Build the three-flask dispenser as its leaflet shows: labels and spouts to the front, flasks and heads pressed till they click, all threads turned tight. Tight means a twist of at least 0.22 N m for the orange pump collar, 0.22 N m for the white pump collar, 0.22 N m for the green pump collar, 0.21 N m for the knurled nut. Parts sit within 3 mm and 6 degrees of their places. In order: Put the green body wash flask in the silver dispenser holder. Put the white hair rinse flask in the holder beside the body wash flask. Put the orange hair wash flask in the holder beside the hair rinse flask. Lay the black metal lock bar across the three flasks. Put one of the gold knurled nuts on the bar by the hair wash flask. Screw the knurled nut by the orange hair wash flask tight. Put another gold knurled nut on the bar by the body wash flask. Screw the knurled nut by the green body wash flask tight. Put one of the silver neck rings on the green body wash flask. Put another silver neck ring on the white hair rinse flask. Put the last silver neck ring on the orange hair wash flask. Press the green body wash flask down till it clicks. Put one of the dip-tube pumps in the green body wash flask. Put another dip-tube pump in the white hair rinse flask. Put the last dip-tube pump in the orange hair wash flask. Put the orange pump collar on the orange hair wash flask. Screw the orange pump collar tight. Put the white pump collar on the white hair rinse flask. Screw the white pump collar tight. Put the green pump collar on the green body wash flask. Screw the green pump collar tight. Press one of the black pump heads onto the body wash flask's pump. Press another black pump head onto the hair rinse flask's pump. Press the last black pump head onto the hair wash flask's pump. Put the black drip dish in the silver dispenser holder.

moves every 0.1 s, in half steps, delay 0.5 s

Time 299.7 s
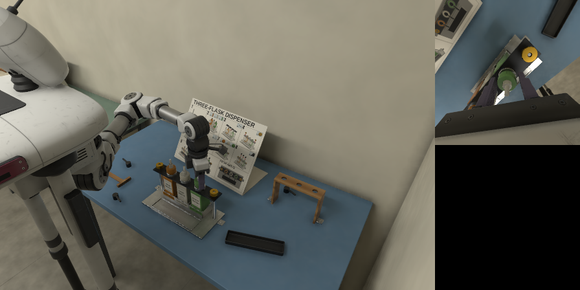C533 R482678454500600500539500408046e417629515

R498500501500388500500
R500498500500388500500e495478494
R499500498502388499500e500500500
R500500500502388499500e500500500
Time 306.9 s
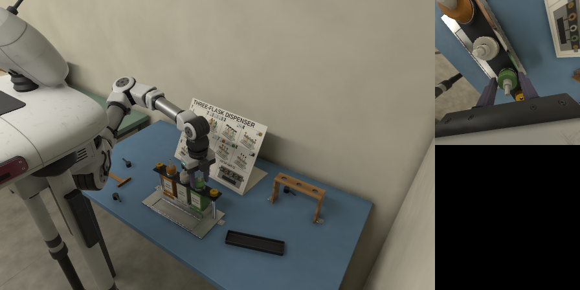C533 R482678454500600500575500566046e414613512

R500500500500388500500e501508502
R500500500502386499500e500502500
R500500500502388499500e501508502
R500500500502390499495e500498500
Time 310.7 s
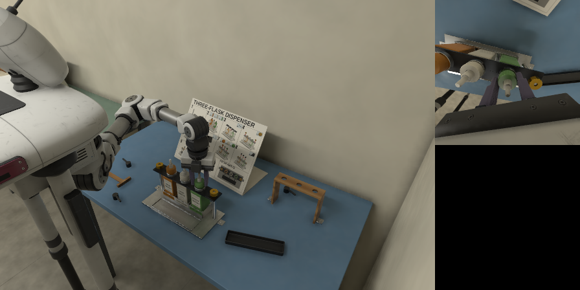C533 R482678454500600500597500475037e418634516

R500502500500610500500
R500500500500600500500
R500500500500582500510
R500500500500542500508
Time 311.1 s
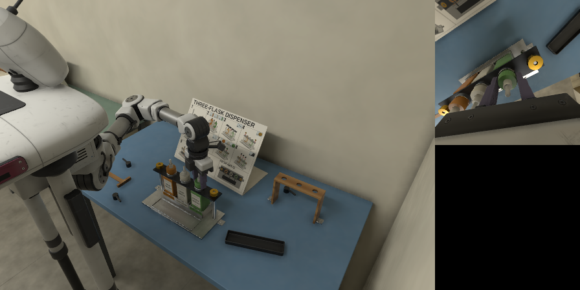C533 R482678454500600500550500413037e418633516

R500500500500498500500
R500500500500456500500
R500500500500428500500
R500500500502406499500
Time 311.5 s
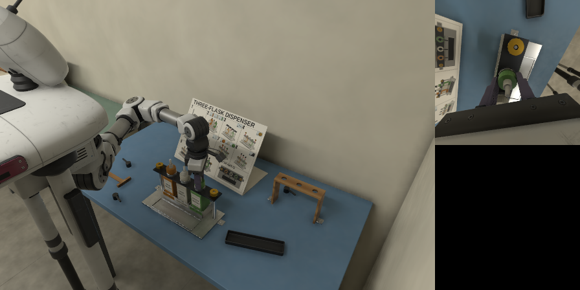C533 R482679454500600500476500403037e418635516

R500500500502392499500
R500500500500386500500
R500500500500386500500
R500500500500386500500
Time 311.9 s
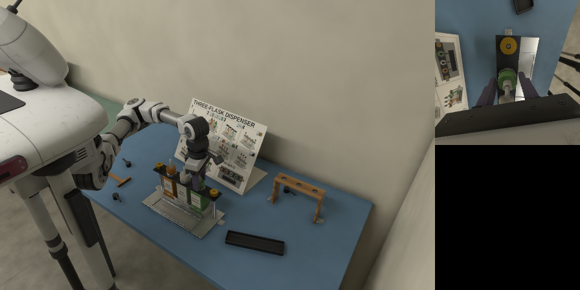C533 R482679454500600500470500405047e418636516

R500500500502384499500
R500500500502384499500
R500500500499386498500
R500500500499386498500
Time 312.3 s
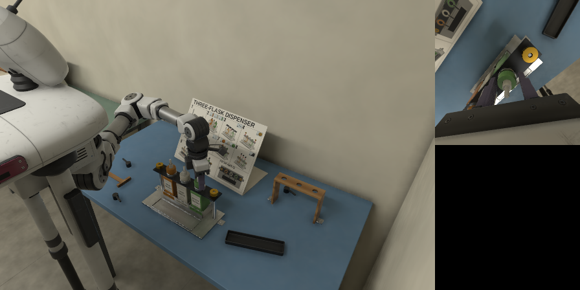C533 R482679454500600500540500408045e417630515

R498500501500384500500
R500500500500384500500
R500500500502384499500e497488497
R500500500502386499500
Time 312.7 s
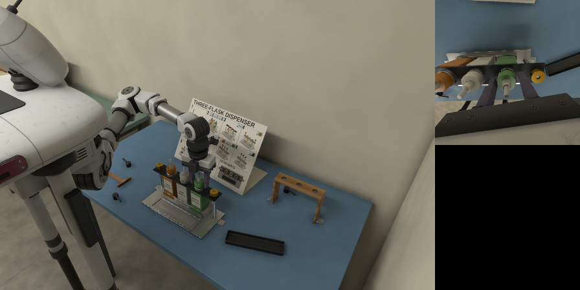C533 R482679454500600501590501457045e416622514

R500500500500386500500e500500500
R500500500500386500500e498500501
R500500500502384499500e498500501
R500500500502384499500e500502500
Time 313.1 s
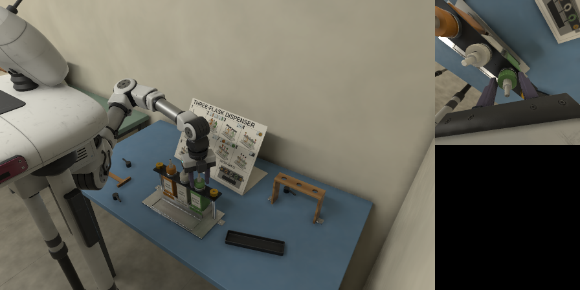C533 R482679454500600500589500545045e414614512

R500500500502386499500e497494499
R500500500502386499500e500508504
R500500500502384499500e498498501
R500500500499384498500e496504502
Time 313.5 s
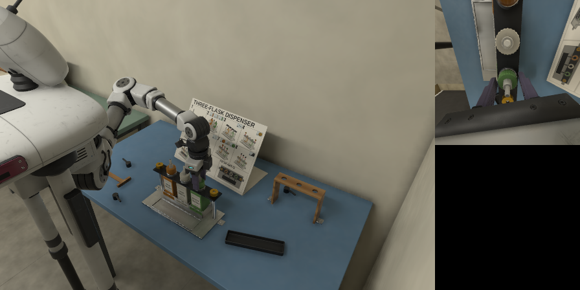C533 R482679454499600500530500596045e414614512

R500500500500388500495e498502501
R500500500500400500500
R500500500502416499500e501494497
R500500500502450499500
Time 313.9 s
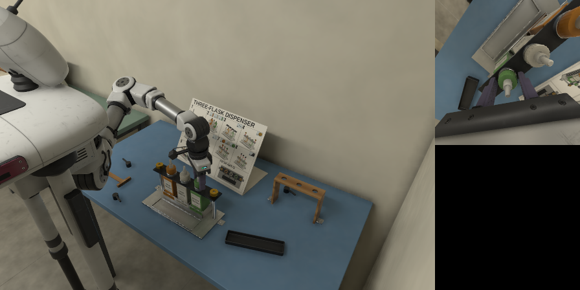C533 R482679454500600500451500587045e414614512

R500500500500480500495
hold
R503500501500500500495
hold
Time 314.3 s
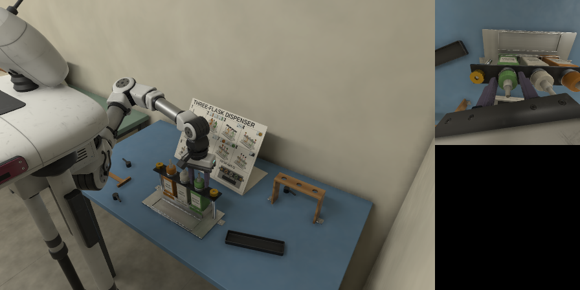C533 R482679454500600499404500528045e413613512

hold
R500500500500502500505
hold
R500500500500500500500
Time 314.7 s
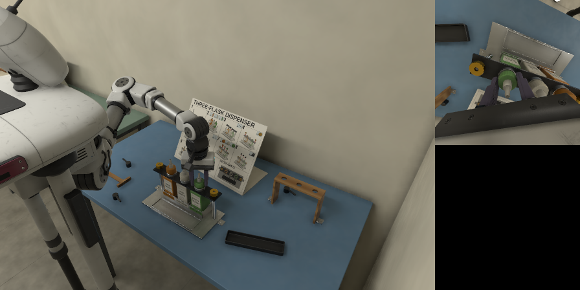C533 R482679454500600500400500506038e413613512

hold
R500500500500502500500
R500500500500510500500
R500500500500520500500
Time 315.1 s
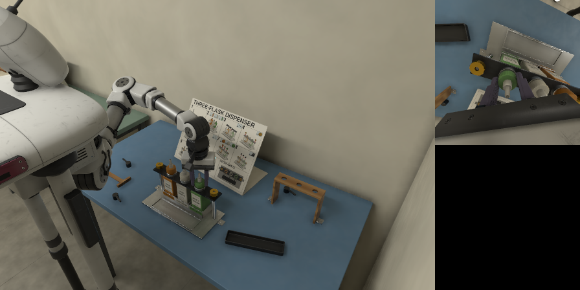C533 R482679454500600500400500506037e413613512

R500500500500546500500
R500500500500572500500e505534511
R500500500500594500500
R500500500500606500500
R502500499498614501500
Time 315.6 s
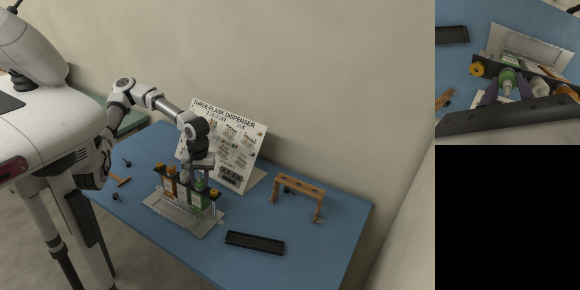C533 R482679454500600500400500509037e413613512

R502500499498616501500
R500500500498616501500
R499500498498614501500e506542508
R499500498498614501500
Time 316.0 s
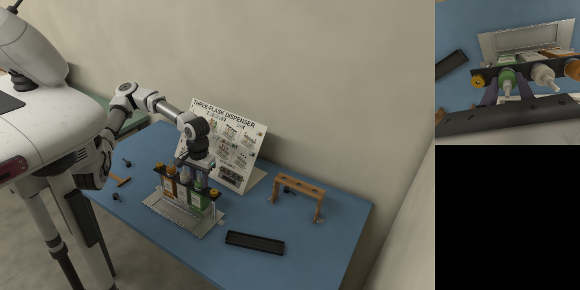C533 R482679454500600500419500559037e414619514

R502500499498616501500
R502500499498616501500
R501500497498614501500e501506502
R499500498498614501500e496498502
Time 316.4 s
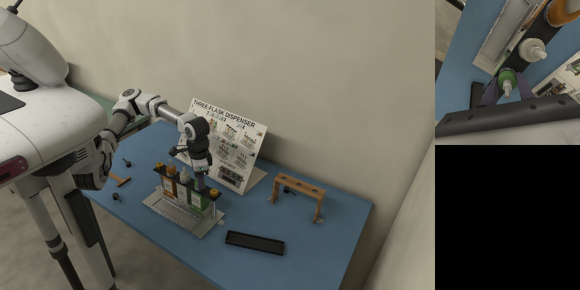C533 R482679454500600500478500597037e416626515

R500500500498616501500
R500500500498616501500e496502502
R500502500498616501500e496490500
R500500500500614500500
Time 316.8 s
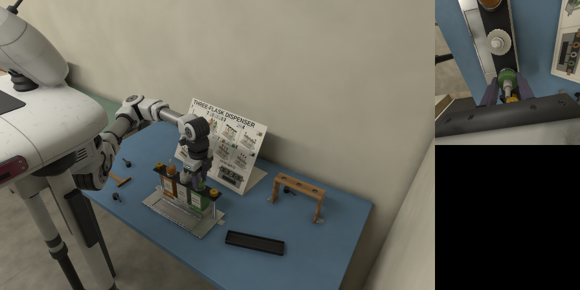C533 R482679454500600500563500578037e418633516

R500500500500614500500e503514501
R500500500500616500500e499492498
R500500500498616501500
R500500500500616500500
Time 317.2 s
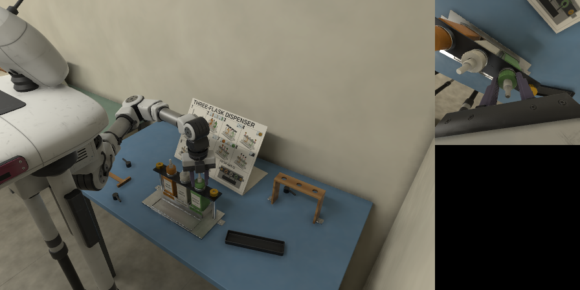C533 R482679454500600500598500518037e418633516

R502500499501612502505e504494498
R502500499500464500500e501488497
R500500500
hold
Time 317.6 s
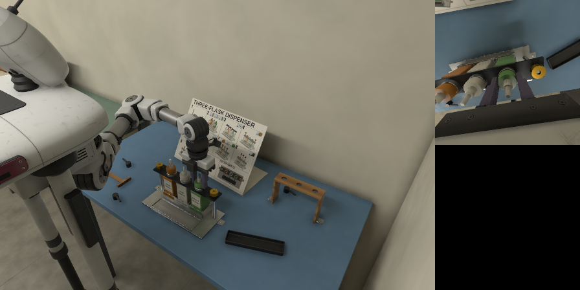C533 R482679454500600500581500441037e417633516

hold
hold
R500500500500508500504
R500500500500516500500
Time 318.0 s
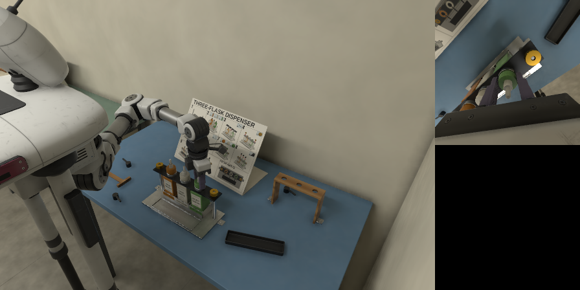C533 R482679454500600500553500415036e417632516

R499500498500514500500
hold
hold
R499500498500504500511
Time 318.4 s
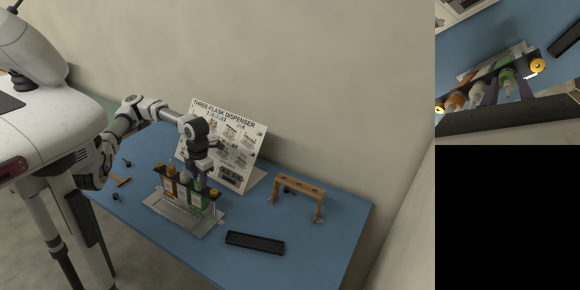C533 R482679455500600500564500423036e417633516

hold
hold
hold
R500500500
hold
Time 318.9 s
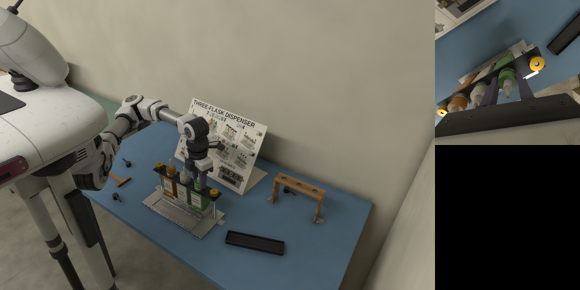C533 R482679455500600500559500420036e417633516

hold
hold
hold
R500500500500500500495
